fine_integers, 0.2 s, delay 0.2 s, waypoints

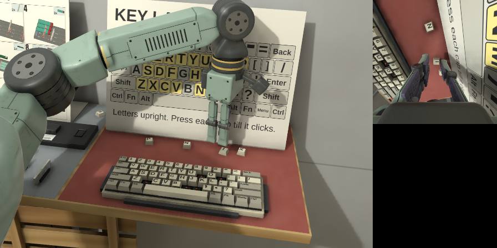R 595 -437 53, 0 0 -100, 88 -48 0, 24. Camera -89 -306 474, 86 -7 -50, -6 -100 4
59456,-43727,5347,-26976,-16050,26,2400

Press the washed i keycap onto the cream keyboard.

59349,-44847,2443,-26987,-16064,7,2400
